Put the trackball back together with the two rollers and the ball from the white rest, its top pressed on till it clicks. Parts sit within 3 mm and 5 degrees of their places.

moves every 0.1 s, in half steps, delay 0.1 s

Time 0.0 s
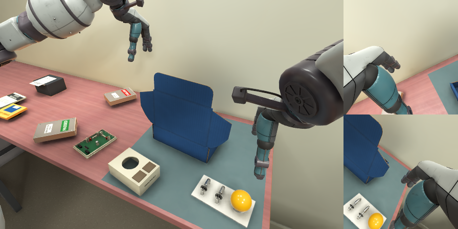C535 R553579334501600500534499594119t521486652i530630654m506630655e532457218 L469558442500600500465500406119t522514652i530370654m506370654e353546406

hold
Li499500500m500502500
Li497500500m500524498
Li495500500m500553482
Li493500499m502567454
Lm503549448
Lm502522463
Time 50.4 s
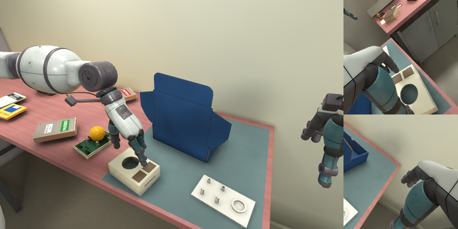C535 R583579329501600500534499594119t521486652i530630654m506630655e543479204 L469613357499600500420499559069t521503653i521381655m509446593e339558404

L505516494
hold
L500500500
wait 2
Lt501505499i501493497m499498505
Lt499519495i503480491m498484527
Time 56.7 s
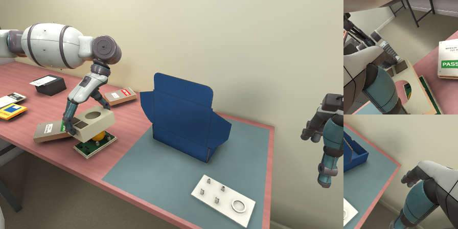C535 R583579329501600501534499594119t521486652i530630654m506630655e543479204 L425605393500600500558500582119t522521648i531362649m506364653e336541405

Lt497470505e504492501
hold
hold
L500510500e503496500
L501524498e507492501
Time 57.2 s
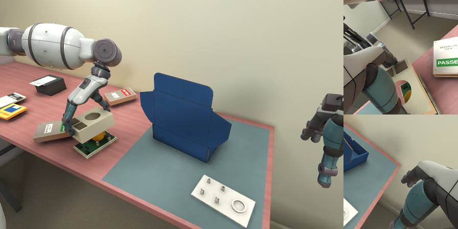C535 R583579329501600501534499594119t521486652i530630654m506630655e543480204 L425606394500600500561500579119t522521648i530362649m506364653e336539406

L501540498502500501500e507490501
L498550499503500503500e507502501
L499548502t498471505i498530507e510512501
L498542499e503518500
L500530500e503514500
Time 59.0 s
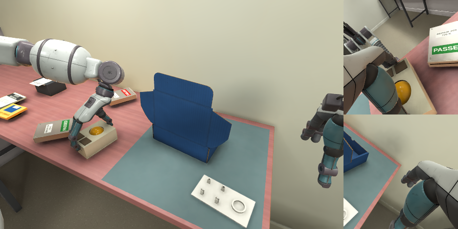C535 R583579329501600501534499594119t521486652i530630654m506630655e543479204 L425624394499600502561499580119t521522648i530363649m506364653e339543406

L499532502t501464506i500527507m500517502
L499538502
L499542502
L499544502
L497548500e503516500
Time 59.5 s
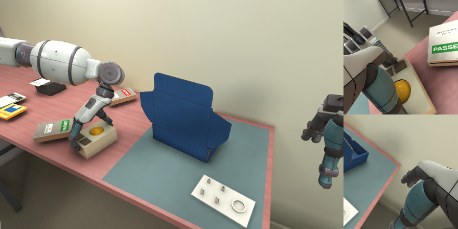C535 R583579328501600501534499594119t521486652i530630654m506630655e544479204 L425625394499600502561500579119t522521648i530362649m506363652e340544406

L497550500e503516500
L497552500
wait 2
L497542500
L497534500
L497524500
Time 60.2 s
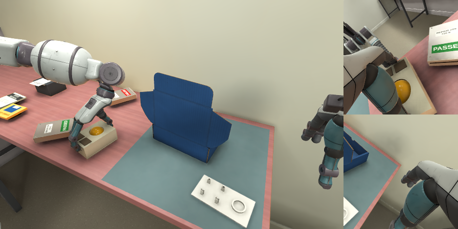C535 R583579328501600501534499594119t521486652i530630654m506630655e543480204 L425625394498600502561500579119t523521648i531361649m506363652e340544406

L497514500
L497504500
L497498500
L497492500
L498486499e497486500
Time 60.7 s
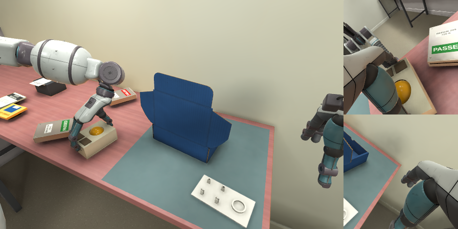C535 R583579329501600501534499594119t521486652i530630654m506630655e543480204 L425625394498600502561500579119t522521648i530362649m506363652e339544406

L498482499
L500482500
L500488500
hold
hold
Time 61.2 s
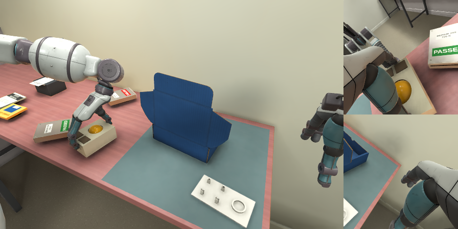C535 R583579329501600501534499594119t521486652i530630654m506630655e543480204 L424622394499600502561499579119t523520648i530361649m506363652e339542406

L501500498
L500504497
L498504499
L500504500t499475505i499521506m500514502
L500502500t499492502i500507503m500505501
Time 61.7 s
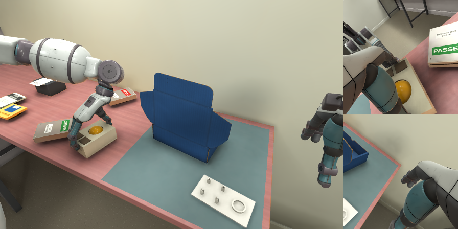C535 R583579329501600501534499594119t521486652i530630654m506630655e543480204 L424624394499600502561499580119t523520648i530361649m506363652e339543406

Lt500501500i500499500m500499500
L498498499
L498498499t500501499i500501500m500500499
Li500501499m500499498
Lt499501498i500498498m500497497
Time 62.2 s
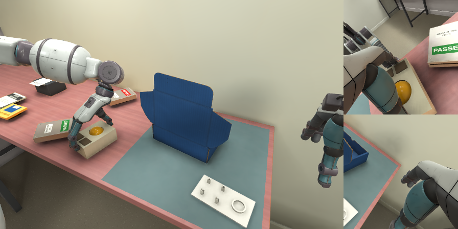C535 R583579329501600501534499594119t521486652i530630654m506630655e543480204 L425624394499600502561499579119t523523647i530359648m506361651e339543406

Lt500505495i500494495m500492493
Lt506511492i500492493m500491492
Lt500512493i500492493m500491492
Lt498507496
Li499498499
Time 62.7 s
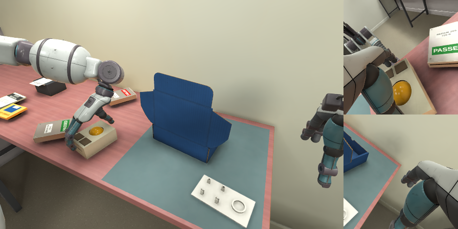C535 R583579329501600501534499594119t521486652i530630654m506630655e543480204 L424624394499600502561499580119t523535640i530351640m505351642e339543406

hold
L500500500
L500492500
L500482500
L500468500
L500460500e497476500
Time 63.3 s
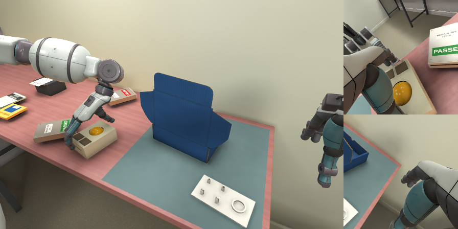C535 R583579329501600501534499594119t521486652i530630654m506630655e543480204 L424622394499600502561499579119t522535639i530350640m505349640e339542406

L500450500e497468500
L500444500e497468500
L500440500e493470499
L500438500e496470499
L500450500e498472499
